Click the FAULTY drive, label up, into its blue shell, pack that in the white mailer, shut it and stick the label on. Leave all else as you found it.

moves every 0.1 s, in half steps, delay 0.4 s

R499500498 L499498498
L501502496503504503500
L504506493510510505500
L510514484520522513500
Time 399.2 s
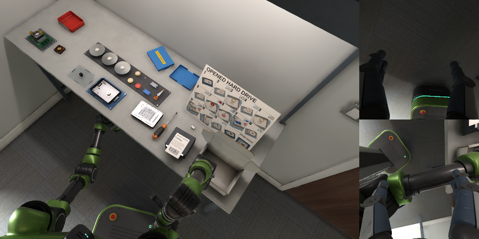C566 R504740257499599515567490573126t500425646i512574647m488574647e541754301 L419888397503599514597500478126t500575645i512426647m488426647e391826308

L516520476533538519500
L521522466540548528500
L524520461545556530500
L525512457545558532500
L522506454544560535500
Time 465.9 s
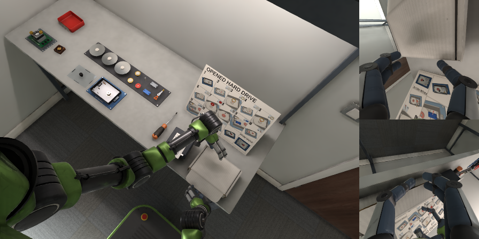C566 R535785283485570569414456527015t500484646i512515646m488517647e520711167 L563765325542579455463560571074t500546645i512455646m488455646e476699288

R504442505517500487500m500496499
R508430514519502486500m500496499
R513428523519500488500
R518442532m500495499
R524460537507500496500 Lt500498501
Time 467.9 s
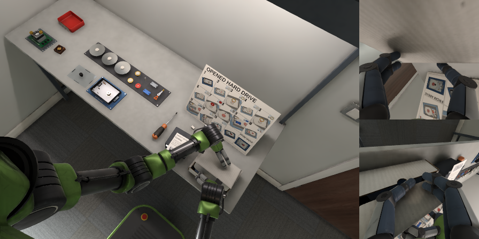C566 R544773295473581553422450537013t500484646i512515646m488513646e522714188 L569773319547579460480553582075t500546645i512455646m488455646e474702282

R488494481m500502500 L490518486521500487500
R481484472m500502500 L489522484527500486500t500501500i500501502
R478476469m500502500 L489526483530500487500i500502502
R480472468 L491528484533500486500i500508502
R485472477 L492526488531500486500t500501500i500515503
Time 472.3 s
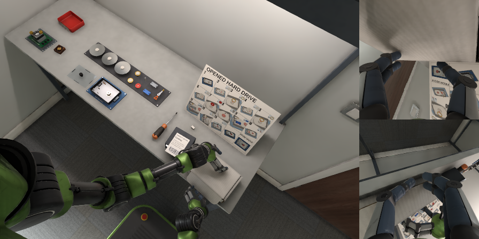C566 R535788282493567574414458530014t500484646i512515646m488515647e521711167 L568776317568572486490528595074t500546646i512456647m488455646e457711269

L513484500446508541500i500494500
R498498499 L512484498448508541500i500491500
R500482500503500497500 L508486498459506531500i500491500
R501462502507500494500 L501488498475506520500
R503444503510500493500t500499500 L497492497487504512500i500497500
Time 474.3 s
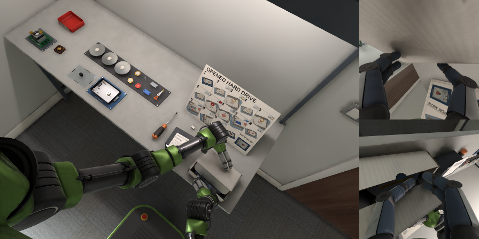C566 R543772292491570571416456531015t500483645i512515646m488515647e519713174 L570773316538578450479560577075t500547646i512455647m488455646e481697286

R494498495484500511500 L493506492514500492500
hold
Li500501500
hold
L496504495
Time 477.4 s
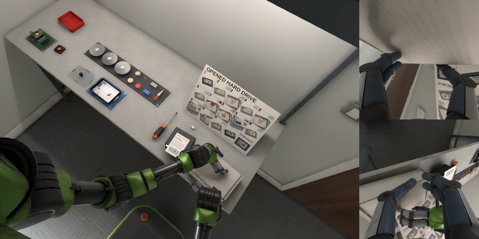C566 R537765284472583548429448547009t500487645i512513646m488512647e520714181 L569775314566573481497528596067t500543646i512459647m488458646e458711269

R643516524493498525500i500496500m500498500 L413474476461448480500t500494498i500504499m500504499
R637516517495498526500t500504498i500498499m500496499 L420494461458440479500t500484495i500513497m500513497
R620512510499498523500t500513493i500491496m500489495 L422502457456438480500t500498500i500502500m500502500
R587508505501498516500t500523486i500483491m500481490 L427506457458438479500t500491498i500508499m500508499
R555504502503498510500t500517490i500487493m500485492 L427508457459438481500t500508503i500495502m500495502
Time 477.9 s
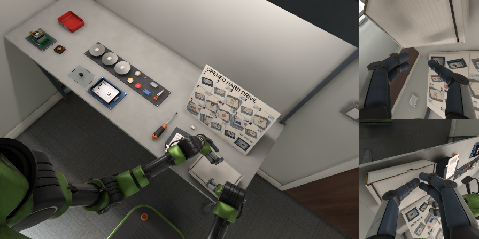C566 R554762285463581545435443550000t500494645i512508646m488505647e523714193 L558760320572568483487537592038t500527645i512472646m488472646e448713266

R525500499t500509496i500494497m500491496 L428510461461438482500
Rt500502500i500499500m500497499 L427514466462438484500
Rt500498501i500502501m500500501 L429516471464440484500
Ri500502501m500500499 L430518477464440486500
Rm500500499 L433520485467438487500
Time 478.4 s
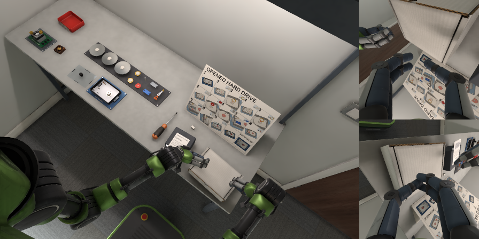C566 R578765287449574544444433549000t500499643i512503645m488502646e538711207 L542760312585553500458567561021t500518643i512480645m488480645e430714254

R500500500m500499499 L434524490469436488500
L435528501474436489500
L436530511476434489500
Ri500499500 L437532521480432489500
L440534529482430489500
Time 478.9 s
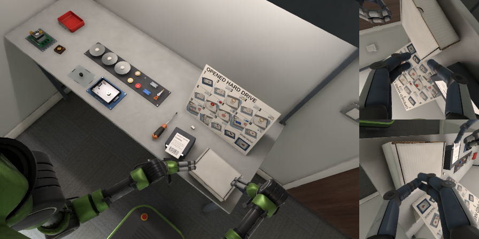C566 R579764287449574544444433549000t500496644i512506646m488504646e539711208 L526764308584548526447583517034t500526645i512475647m488475647e415711246

L443532534486432489500
L448530536488434489500
L459524531491448490500
L471516523494462493500
L483508511497478497500
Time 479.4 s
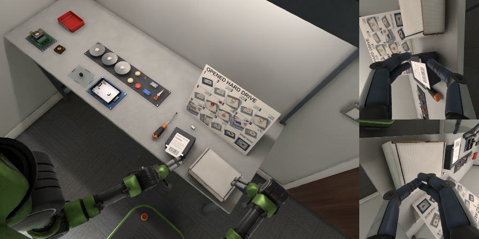C566 R579765287449574544444433549000t500496644i512505646m488504646e539711208 L512771312567549556456587476034t500526645i512475647m488475647e409709244

hold
hold
hold
hold
hold
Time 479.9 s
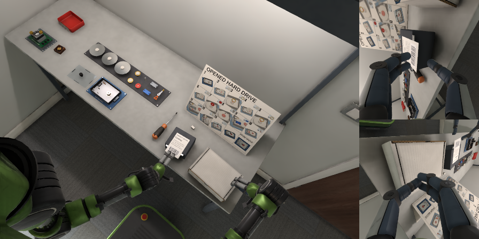C566 R579765287449574544444433549000t500496644i512505646m488504646e539711208 L504775319546550573474587457034t500526645i512475647m488475647e411710244

hold
L501500498
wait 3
L502500506t500496500i500504500m500504500
L506500513i500505500m500505500
L511502522t500496500i500505500m500505500
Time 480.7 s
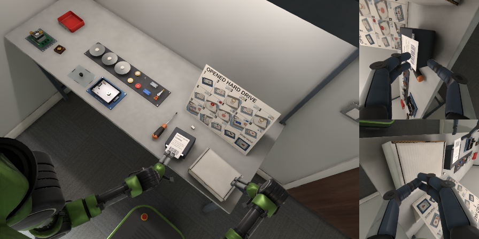C566 R579765287449574544444433549000t500496644i512505646m488504646e539711208 L504776319545550574474586457034t500526645i512475647m488475647e411710245

L514504527t500496500i500505500m500505500
L514504527t500496500i500505500m500505500
L510502520t500496500i500505500m500505500
L505500511t500496500i500505500m500505500
L501500504t500496500i500505500m500505500
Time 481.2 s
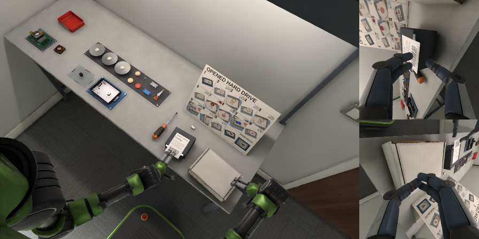C566 R579765287449574544444433549000t500496644i512505646m488504646e539711208 L506776321545550574474586457025t500522645i512480647m488480647e413710245

Lt500496500i500505500m500505500
Lt500496500i500505500m500505500
Lt500496500i500505500m500505500
L498498499t500496500i500505500m500505500
Rm500499500 L498490499t500496500i500500499m500500499
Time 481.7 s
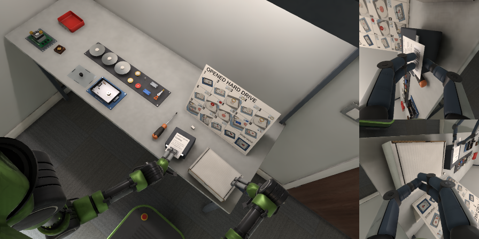C566 R579765287449574544444433549000t500496644i512505646m488504646e539711208 L508777325545550574474586457012t500516645i512487647m488487647e417711246

L497480497t500496500i500500499m500499499
L496458493t500495500
L495438489t500500499i500501500m500501500
L492418486t500490494i500509496m500510496
L491402484t500480488i500518492m500519492
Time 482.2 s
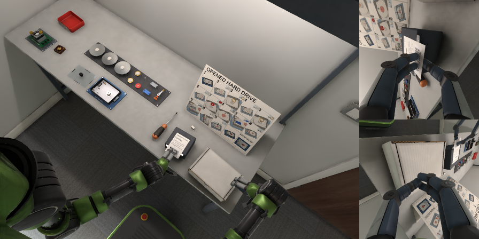C566 R579765287449574544444433549000t500496644i512505646m488504646e539711208 L508776325545550574474586457003t500510645i512491647m488491647e416711246

L494392481500504500500t500474482i500523488m500523488
L504390478501512502500
L529416479498528507500t500476484i500521489
L555450481495546510500
L573482486495558512500
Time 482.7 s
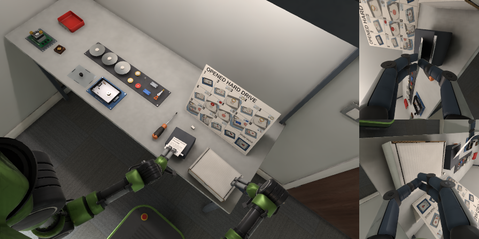C566 R579764287449574544444433549000t500496644i512505646m488504647e539711208 L506760322545550574474586457000t500505643i512493645m488493645e413710244

L580498489495564510500
L581508490495566510500
L580512489494566508500
L578512489495568506500
L576514488495568504500
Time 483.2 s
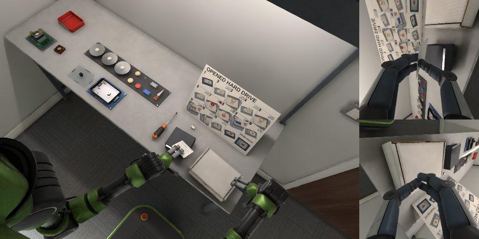C566 R579765287449574544444433549000t500496644i512505646m488504647e539711208 L516747318561555557457583465000t500505642i512494645m488494645e416711246

L574514488496568501500
L571512487496570499500
L571510485494570495500
L568510484496570493500
L564510485495570491500
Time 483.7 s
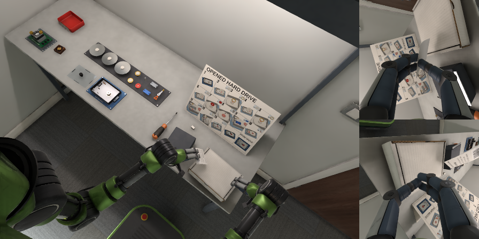C566 R579765287449574544444433549000t500496644i512505646m488504647e539711208 L534750314577560519441580488000t500505642i512494645m488494645e430714254

L560510484497572490500
L555510481497570489500
L549510481497564489500
L535508485497550489500
L523504487498534492500
